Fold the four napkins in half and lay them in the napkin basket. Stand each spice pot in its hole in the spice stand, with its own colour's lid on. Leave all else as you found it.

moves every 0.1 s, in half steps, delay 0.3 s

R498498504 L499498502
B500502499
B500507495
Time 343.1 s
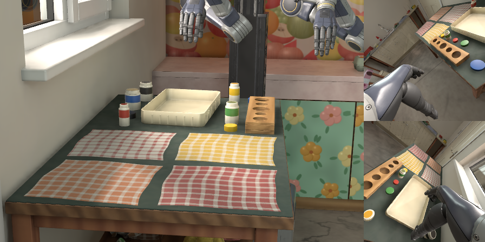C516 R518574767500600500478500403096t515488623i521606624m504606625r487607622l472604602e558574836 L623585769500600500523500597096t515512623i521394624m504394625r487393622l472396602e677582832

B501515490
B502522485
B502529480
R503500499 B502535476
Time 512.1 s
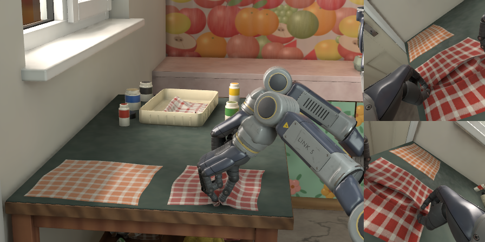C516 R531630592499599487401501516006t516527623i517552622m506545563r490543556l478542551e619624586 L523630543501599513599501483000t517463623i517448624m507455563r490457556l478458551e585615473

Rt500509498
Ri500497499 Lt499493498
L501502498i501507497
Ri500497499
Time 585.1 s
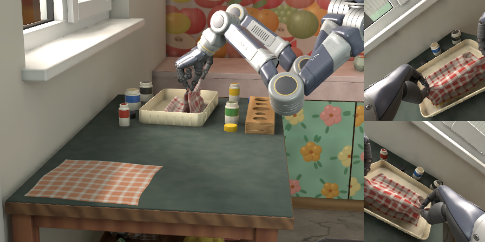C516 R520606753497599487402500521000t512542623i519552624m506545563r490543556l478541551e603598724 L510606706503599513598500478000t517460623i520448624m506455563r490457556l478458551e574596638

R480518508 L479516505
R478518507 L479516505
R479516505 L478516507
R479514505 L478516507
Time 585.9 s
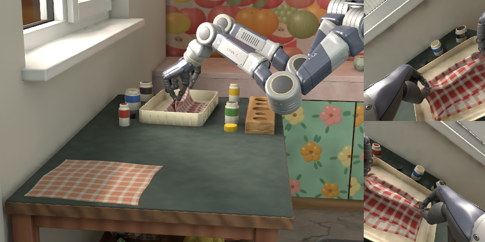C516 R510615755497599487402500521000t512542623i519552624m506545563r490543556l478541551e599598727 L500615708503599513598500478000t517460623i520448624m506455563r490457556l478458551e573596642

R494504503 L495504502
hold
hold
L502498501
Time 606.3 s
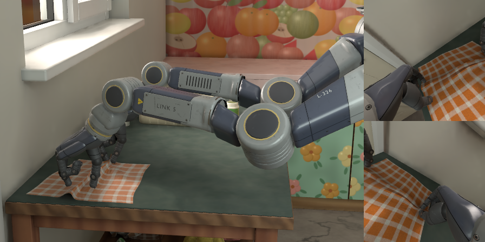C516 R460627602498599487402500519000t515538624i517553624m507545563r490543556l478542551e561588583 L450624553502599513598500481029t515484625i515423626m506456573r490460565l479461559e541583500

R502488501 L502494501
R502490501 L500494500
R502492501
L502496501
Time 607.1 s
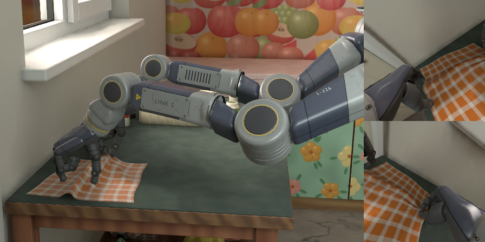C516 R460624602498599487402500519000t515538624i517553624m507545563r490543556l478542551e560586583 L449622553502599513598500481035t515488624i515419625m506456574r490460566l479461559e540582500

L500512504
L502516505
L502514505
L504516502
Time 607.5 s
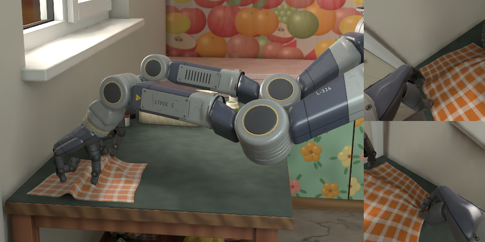C516 R460624602498599487402500519000t515538624i517553624m507545563r490543556l478542551e560586583 L449623553502599513598500481035t515488624i515419625m506456574r490460566l479461559e540582500

L502514501501502498500
L502514501
L504512502500500500500
L504508500
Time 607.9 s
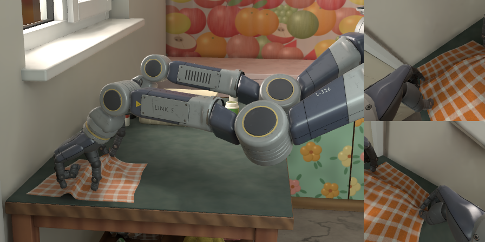C516 R460624602498599487402500519000t515538624i517553624m507545563r490543556l478542551e560586583 L449627554503599513598500481035t515488624i515419625m506456574r490460566l479461559e541583502

hold
hold
hold
L504502502
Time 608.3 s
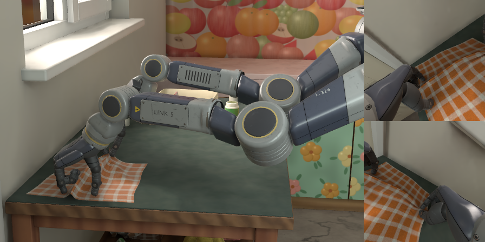C516 R460624602498599487402500519000t515538624i517553624m507545563r490543556l478542551e560586583 L449629554503599513598499480035t515488624i515419625m506456574r490460566l479461559e541583503

hold
L504504502
hold
Li500499500
L504506500
hold
Lt501499500i500498500
hold
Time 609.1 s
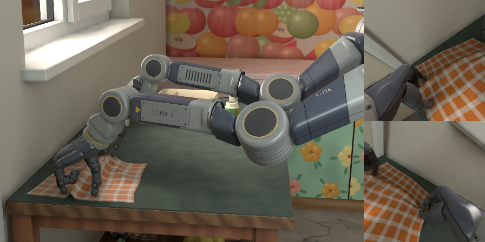C516 R460624602498599487402500519000t515538624i517553624m507545563r490543556l478542551e560586583 L449629554503599513598500481035t515488624i515420625m506456574r490460566l479461559e541583503

hold
hold
Li500498501
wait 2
Lt500495500i500505500
hold
Lt500495500i500506500
L504508500t500496500
Lt500496500
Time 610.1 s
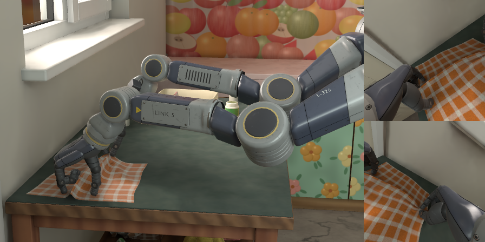C516 R460624602497599487402500519000t515538624i517553624m507545563r490543556l478542551e560586583 L448629554502599513598500480033t515486624i515420626m506456574r490460566l479461559e541583503

Lt500496500i501506500
Lt500495500
Li501507500
Lt500495500i501502500
hold
Lt500495499
Li500502499
Lt499495499
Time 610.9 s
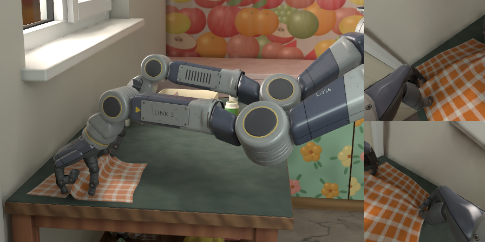C516 R460623602497599487402500519000t515538624i517553624m507545563r490543556l478542551e560586583 L448629554502599513598500481028t515482625i515421626m506456574r490460566l479461559e541583503

Lt499496500
Lt500497500i501500500
Lt500502500
Lt501497500i501505500m500500499
Lt500493499i501510499m500500497r500500497l500499498
Lt500490499i501512499l501500497
Li501511499m500500497r500500497
Lt501489498i501508499m500500497r500500497l501499498
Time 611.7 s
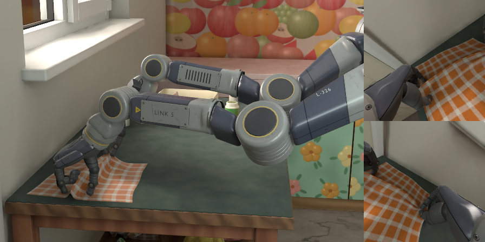C516 R460623602497599487402500519000t515538624i517553624m507545563r490543556l478542551e560586583 L448629554503599513598500481025t515478624i515421625m506456574r490460566l479461559e541583503

Lt501488498i500506499m500500497r500500497l501499498
Lm500500497l500500498
Lt501489498i500504499m500500497r500500497l500500498
Lt501489498m500500497l500500498
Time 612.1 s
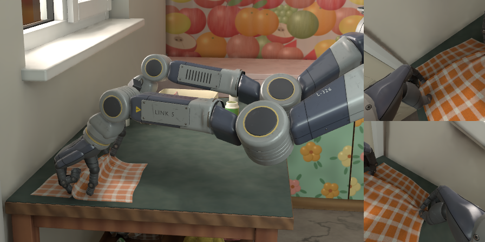C516 R460623602497599487402500519000t515538624i517553624m507545563r490543556l478542551e560586583 L449629554504599513598499480016t515476624i516433624m506456570r490460562l479461556e541583503

Li500503500m500500497r500499497l500499498
Lt500492498m500500497l500499498
Lt500492498i500502500m500499498
Lt500492498i500503499m500499498r500499499l500499499
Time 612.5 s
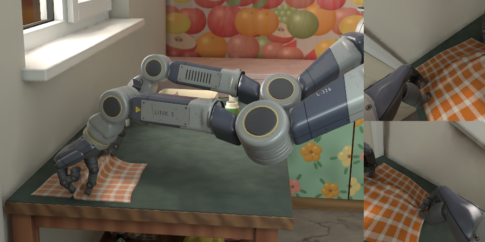C516 R460623602497599487402500519000t515538624i517553624m507545563r490543556l478542551e560586583 L449630554504599513598499480008t516470623i516438623m506456566r490460559l479460554e541583503

Lm500499499l500499499
Lt500495499r499499499
Lr499499499
Lt500495499i500501500
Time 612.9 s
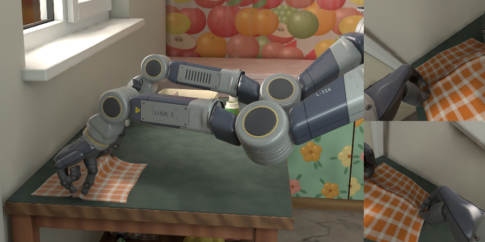C516 R460624602498599487402500519000t515538624i517553624m507545563r490543556l478542551e560586583 L449630554504599513598499480002t516464622i516440623m506456563r490459557l478459552e541583503

Li500502500r500499499
Lt500495499
Lt500494499
Li500502500
hold
Lt500494498i500503499
Lt500493498i500504499
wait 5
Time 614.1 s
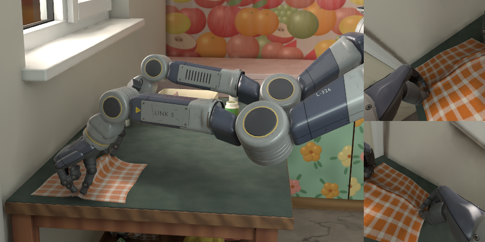C516 R460623602497599487402500519000t515538624i517553624m507545563r490543556l478542551e560586583 L449630554503599513598499480000t516462623i516442623m506455563r490457556l478458551e541583503

hold
Lt501489496i501508497
L503504499t501487496i501510497
Li502510497
L504502497
Lt501488496i502511496
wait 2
L505504498
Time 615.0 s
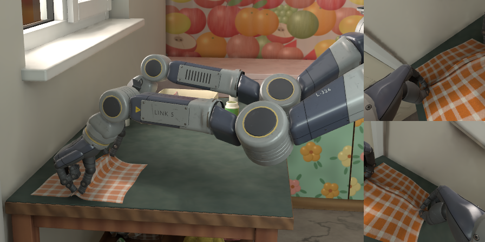C516 R460624602498599487402500519000t515538624i517553624m507545563r490543556l478542551e560586583 L448629554503599513598500480000t516459622i517442624m506455563r490457556l478458551e541583503

hold
Lt501489496
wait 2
R502496501 L503494499i502512496
R502494501500502500500 L505484498
R502488501 L505472498500502500500
R503482499500502500500 L504462500499504502500t501489496
R503476499 L504456500
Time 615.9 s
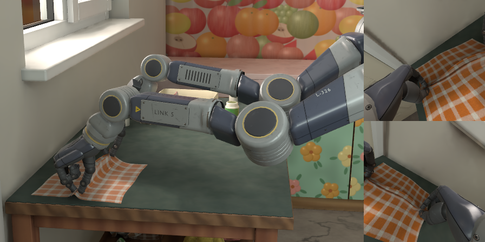C516 R460623602498599487402500519000t515538624i517553624m507545563r490543556l478542551e560586583 L448629554503599513598499480000t516457622i516442624m506455563r490457556l478458551e541583503

R503474499500502500500 L505458498i502512496
R503472499 L504464500
R504474500 L504470500i501513495
R504478502 L504478500t500488495i501513495
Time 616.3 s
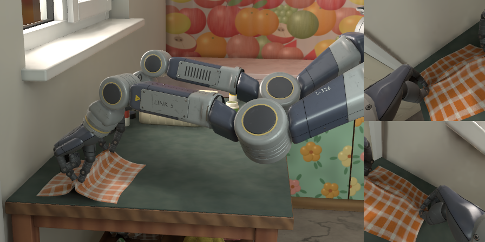C516 R460620602498599487402500521000t515538624i517553624m507545563r490543556l478542551e560585582 L449622554503599512598500479000t516457623i517443624m506455563r490457556l478458551e540581501

R502484501 L504484500
R502490501
hold
hold
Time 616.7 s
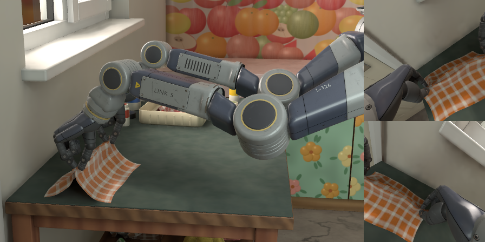C516 R460615602497599487402500522000t515538624i517553624m507545563r490543556l478542551e559583582 L449615554503599512598500479000t516458623i516443624m506455563r490457556l478458551e540579501

hold
hold
R504488500500498500500t502516494i502486494 L504486500t501486494i502515494
R504476500i502485494 L504474500i503515494
R504466500t502517493 L504462500
